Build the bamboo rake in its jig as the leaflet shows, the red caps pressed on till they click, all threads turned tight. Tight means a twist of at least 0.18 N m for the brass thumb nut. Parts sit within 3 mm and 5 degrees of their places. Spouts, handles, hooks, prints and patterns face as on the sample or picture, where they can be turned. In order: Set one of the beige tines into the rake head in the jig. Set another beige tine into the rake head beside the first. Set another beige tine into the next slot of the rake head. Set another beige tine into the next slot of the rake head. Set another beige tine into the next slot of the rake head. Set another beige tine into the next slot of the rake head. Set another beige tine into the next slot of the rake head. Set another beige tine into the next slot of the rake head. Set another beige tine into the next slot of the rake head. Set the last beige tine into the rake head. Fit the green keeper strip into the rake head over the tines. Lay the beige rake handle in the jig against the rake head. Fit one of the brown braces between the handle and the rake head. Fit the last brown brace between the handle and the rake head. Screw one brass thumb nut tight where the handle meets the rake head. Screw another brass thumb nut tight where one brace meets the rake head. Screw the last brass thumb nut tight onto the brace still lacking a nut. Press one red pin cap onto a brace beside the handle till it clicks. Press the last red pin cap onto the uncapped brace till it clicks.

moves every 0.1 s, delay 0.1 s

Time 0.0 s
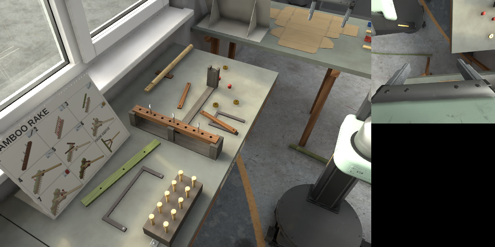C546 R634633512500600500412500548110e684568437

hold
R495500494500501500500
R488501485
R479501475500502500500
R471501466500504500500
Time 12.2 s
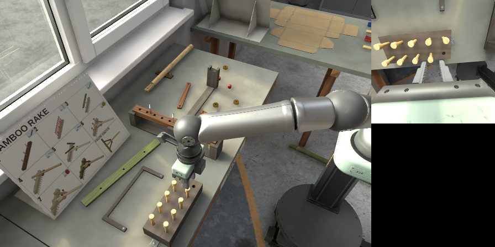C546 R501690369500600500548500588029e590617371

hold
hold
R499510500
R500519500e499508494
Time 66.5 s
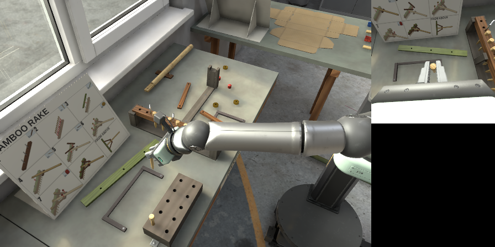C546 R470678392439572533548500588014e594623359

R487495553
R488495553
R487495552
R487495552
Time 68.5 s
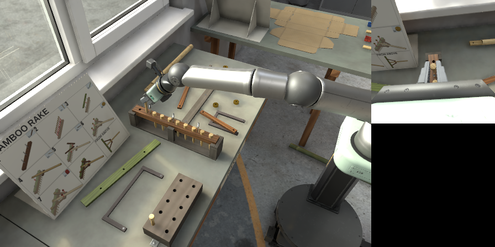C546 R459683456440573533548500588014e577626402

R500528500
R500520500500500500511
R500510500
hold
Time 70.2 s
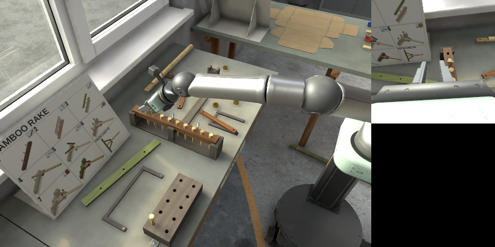C546 R462675435437569534548501588030e582619388

R507508448501500501500e513507461
R507507449501500502500e513508463
R507508448e514510465
R507508447501500501500e513513467
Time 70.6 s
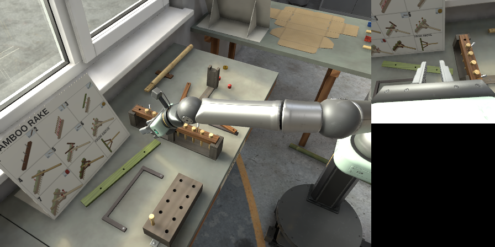C546 R465678412435567535548500588030e588621370

R506507448501501502500e514515468
R506508448e514518470
R507508448501500501500e513518473
R507507448501500502500e513518475
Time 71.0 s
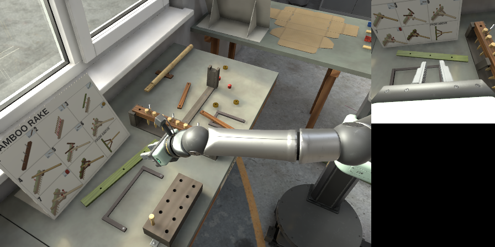C546 R468682389434566536549500587030e594628356

R507507448501500502500e513520477
R507508448e512521480
R507508449501500501500
R506507450501500502500
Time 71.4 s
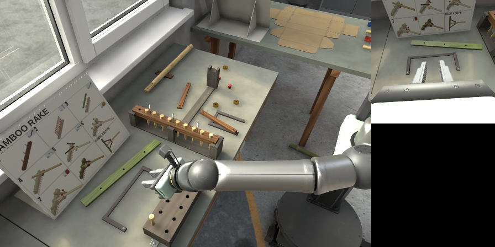C546 R471685366432564537548500587030e600636345

R506507453
R505505463501500501500
R503504475
R501502487
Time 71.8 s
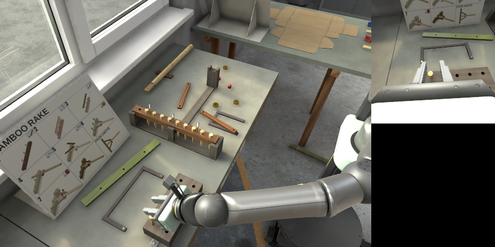C546 R473687347431562538549500587030e602645341

hold
R500500500
hold
R500502500
R500509500
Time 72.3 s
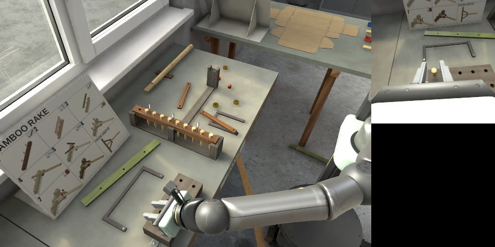C546 R473688345431562538549500587030e602646341

R500518500
R500521500
R500518500
R500510500
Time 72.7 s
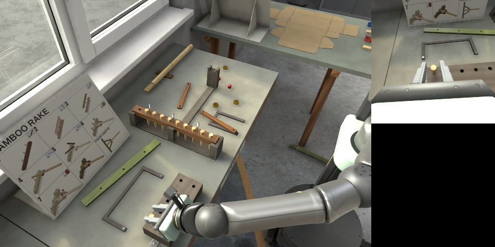C546 R473694345431562538549500587030e602649340

hold
hold
R500500500500499500470
hold
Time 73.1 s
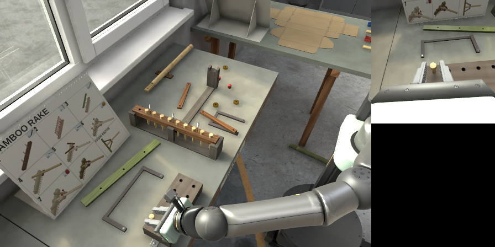C546 R473697345431562538549500587030e602651340

R500500500500500500500
hold
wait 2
R500489500
R500477501
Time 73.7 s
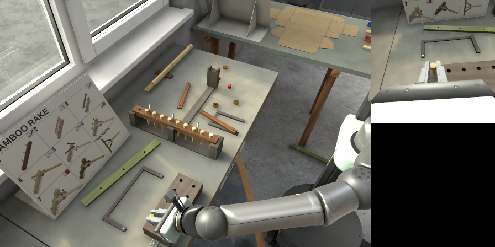C546 R473697345431562538548500588014e602650340

R498470507500498500500
R495470516500496500500
R493479531500494500500e501473505
R490490542500492500500e499474509
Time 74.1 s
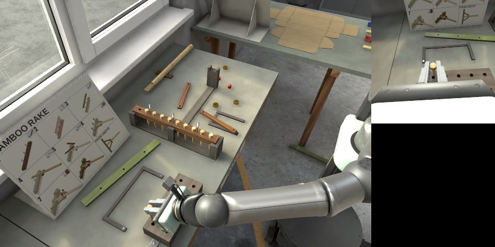C546 R472685349430562536545500589014e603642341

R488495548500492500500
R488494549500492500500
R488494548500492500500
R488495548499492500500
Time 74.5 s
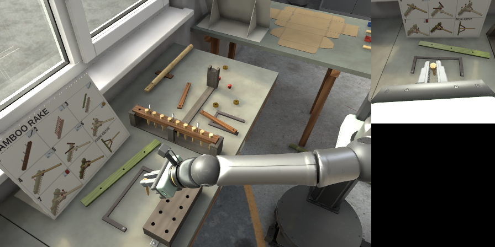C546 R468682369426562527534500594014e600629348

R488496548499492500500
R489495548500491500500
R489495548500491499500
R489494548500492499500
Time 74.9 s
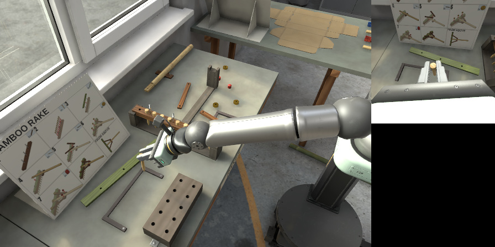C546 R463680390423562517522500598014e593615368

R488494547500492500500
R488494547500491500500
R489494548500491500500
R489495548500491500500
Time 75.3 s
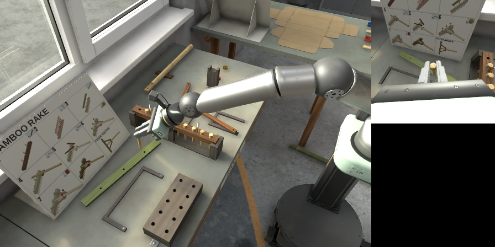C546 R457677412422562508510500600014e587607395

R489495548499491500500
R489495548499492500500
R489495548500492500500
R490496547500492500500
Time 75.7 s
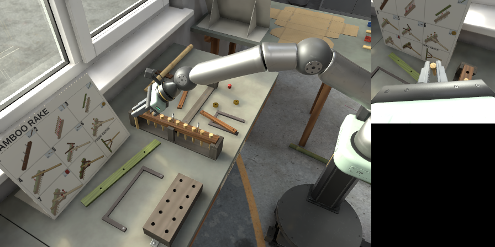C546 R453675433422562497497500600014e584611420

R494499547500492500500
R498502543500492500500
R503504533500494500500
R506506522500496501500
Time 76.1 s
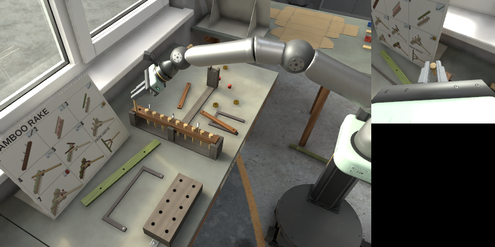C546 R450674453423563488485500599014e581622437

R504503510
hold
R500501499500500499500
hold
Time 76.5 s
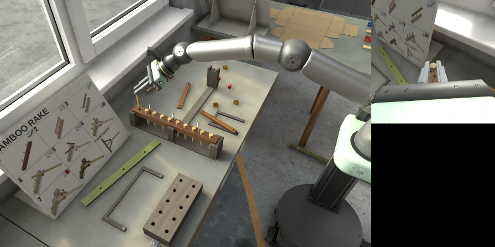C546 R452675459423562485481500598014e582624442

hold
R500506500
R499513500500500501500
R499518500
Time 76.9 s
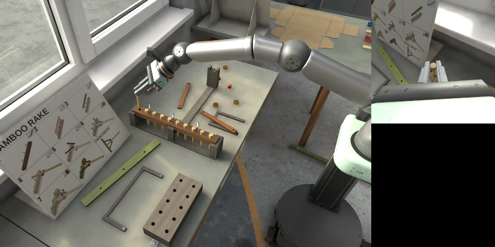C546 R452676459423562485481500598014e582625442

R500520500
R500526500
R500532500
R500529500
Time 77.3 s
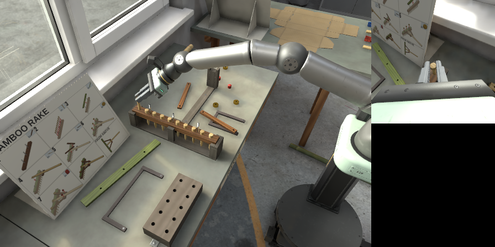C546 R452686459423562485481500598014e581629443

R500521500500500500511
R500511500
hold
hold
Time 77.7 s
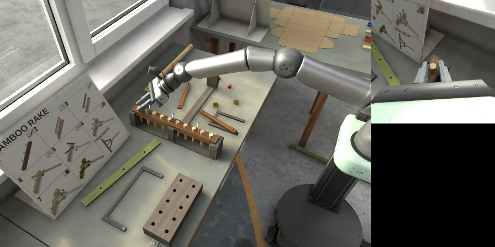C546 R452696459423562485481500598025e580633445

hold
hold
hold
R500493500
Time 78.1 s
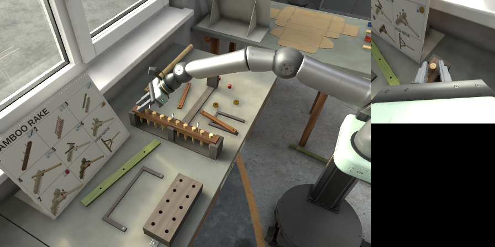C546 R452696459423562485481500598025e581633445

R500485500
R500478500
R500476500
R500479500
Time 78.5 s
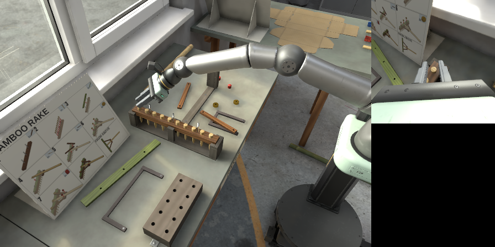C546 R452688459423562485481500598025e581630444

R500486500
R499493500
hold
R500500499
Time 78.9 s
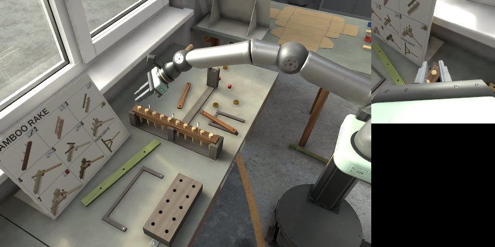C546 R452683459423562485481500598025e582628443

Re499499498
hold
hold
R500500501
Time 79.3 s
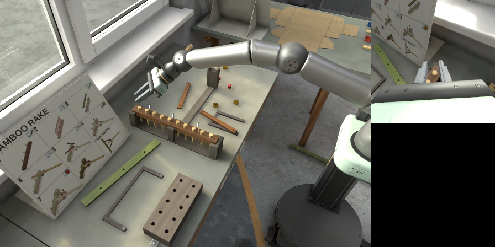C546 R452683459423562485481500598025e582627442

B500500495
B500500486
B500500476
B500500467
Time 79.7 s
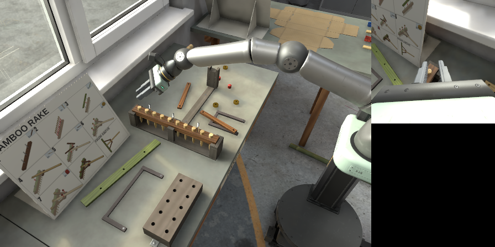C546 R453683465422562487484500599025e582627444

B500500459
B500500451
B500500443
B500500436
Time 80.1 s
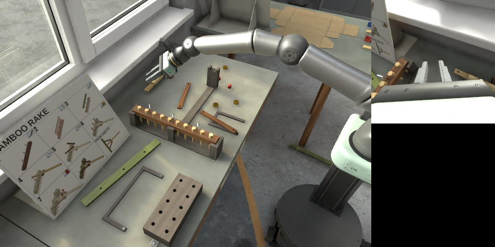C546 R461683494421562498497500600025e586627455

B500500431
B500500427
B500500424
B500500421
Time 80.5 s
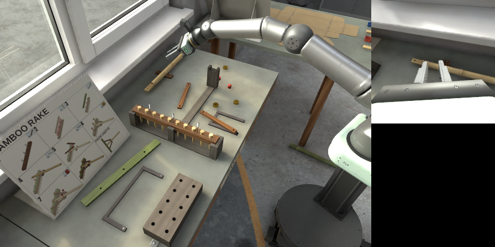C546 R482683538423562515519500598025e595627472

B500500421
B500500421
B500500423
B500500426
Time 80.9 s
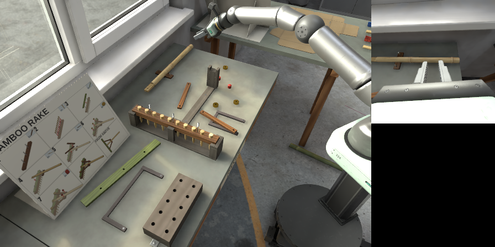C546 R517683580429562533542500591025e610628489

B500500430
B500500435
B500500442
B500500449
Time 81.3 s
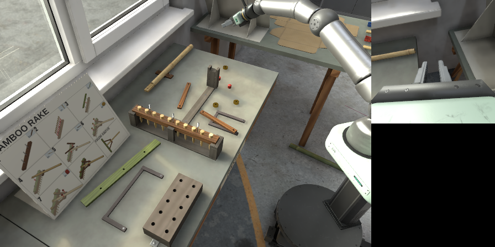C546 R554683609437562547560500580025e627628500

B500500457
R500500500500500500500 B500500465
B500500474
B500500484
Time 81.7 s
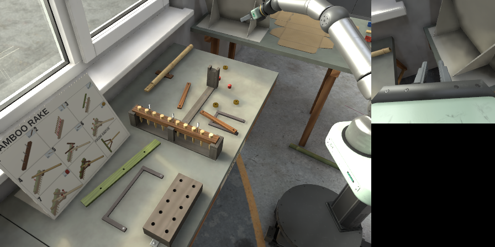C546 R579683622443562555570500572025e638628506

B500500493
hold
hold
hold
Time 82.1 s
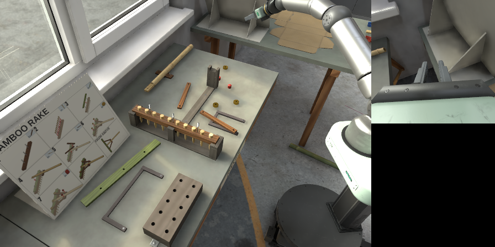C546 R583683624445562556571500570025e641628507

hold
R495497490498502499520
R488493478496504497500
R481489466493506495500
R478489459491508494500
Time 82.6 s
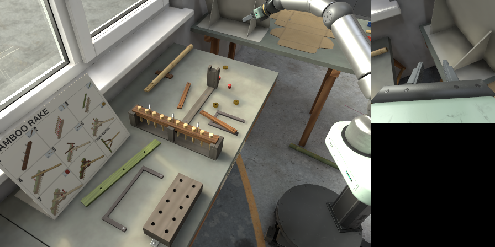C546 R580682620447564556573501568045e638621504

R476488454491509494500
R475488453490510495500
R475490453490510495500
R474491452490509495500
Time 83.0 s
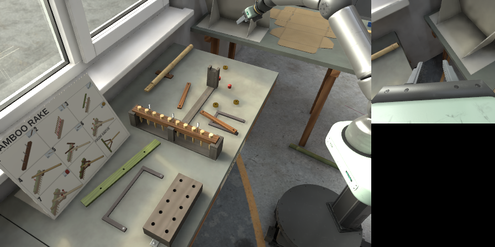C546 R570676600460575552582504558045e624605489

R474492452489508496500
R473493452489509496500
R473495452489509496500
R472495451489508497500
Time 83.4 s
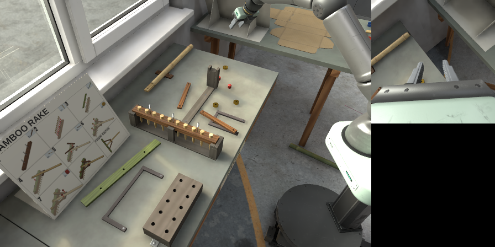C546 R558673579471585544589506545045e611599474

R473496452488508498500
R472497451488508499500
R472498451489508499500
R472499451489509499500
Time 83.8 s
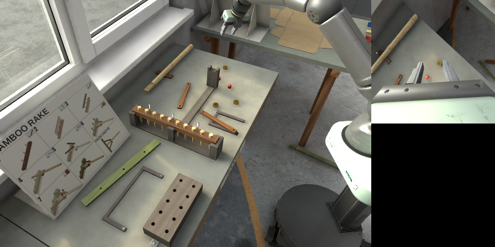C546 R546671558479592532594511532045e603596463

R471501451488509500500
R471502451488508501500
R471502452488508501500
R470502451488508501500
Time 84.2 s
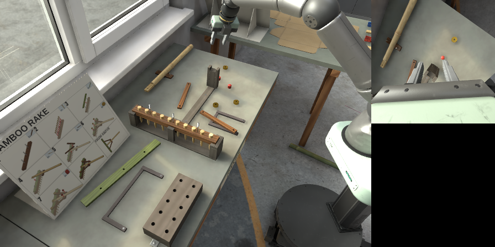C546 R533671536482597518597515517045e598596455

R471502451489508502500
R471502451489508502500
R470502451488508501500
R470502451488508501500
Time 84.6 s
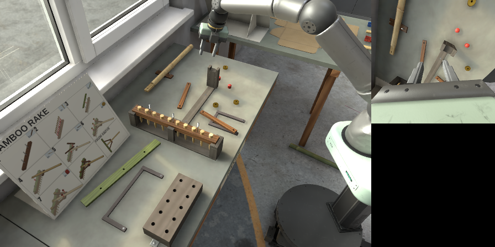C546 R520672514481598504598519502045e594597449

R471502451488508502500
R471501451488508502500
R470501452488508502500
R470502451488508501500e488510488
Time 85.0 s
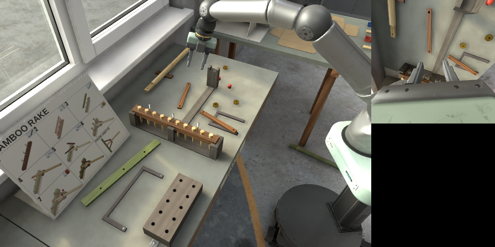C546 R507673493479597488597520486045e590600445

R470502452488508501500
R470501452489508502500
R470501452489509502500
R470500451488509502500
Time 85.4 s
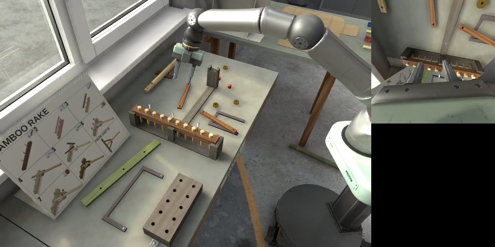C546 R493673471474593474594518470045e585604440

R470501452488508501500
R470500452489508502500
R469501451488508502500
R470500452488508502500
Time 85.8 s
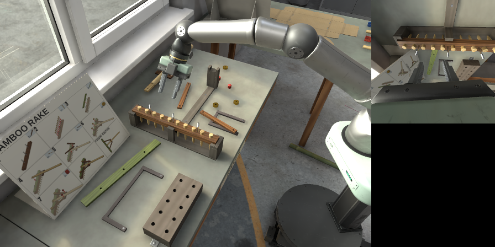C546 R480674450468587462589513455045e580610436

R470503454489508502500
R470506453489508502500
R471515456489508501500
R473525462491507501500
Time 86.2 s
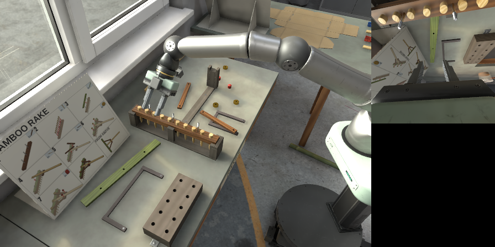C546 R468674431462580453583507445045e575618431

R477536470493505501500
R483545480495503501500
R488550489497502501500
R493548495
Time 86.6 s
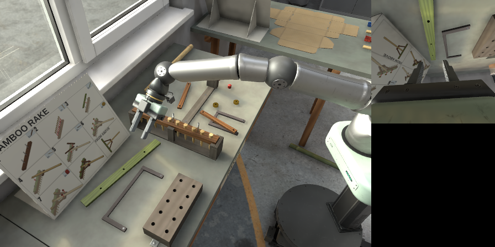C546 R457687416457573447577500437045e569633429

R496539499
R497528500
R498514500
hold
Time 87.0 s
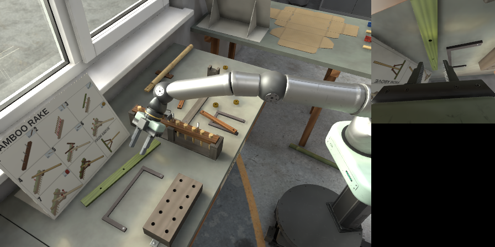C546 R454707413456572447577500436045e567646429

hold
hold
R500510500
R500519500
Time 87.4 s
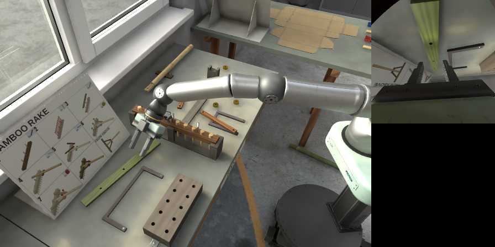C546 R454708413455572447577500436045e567647429

R500522500
R500516500
R500510500
R500503500
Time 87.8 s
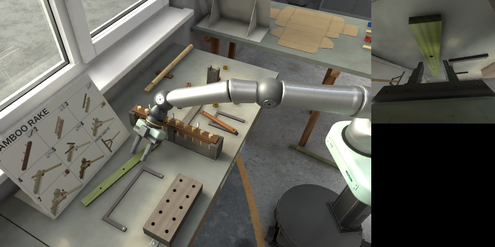C546 R454716413456572447577500436045e566653430

hold
R500500500500500500460
R500501500500500500460
R500500500500500500470
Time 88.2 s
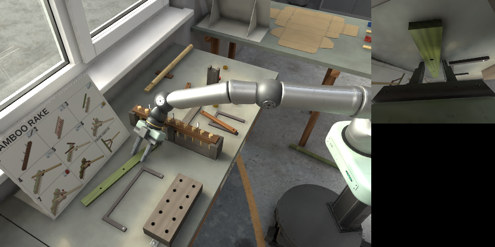C546 R454717413455572447577500436030e566653430

hold
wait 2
R501491500501502500500
R503480501500505500500
R508471501500510500500e508443486
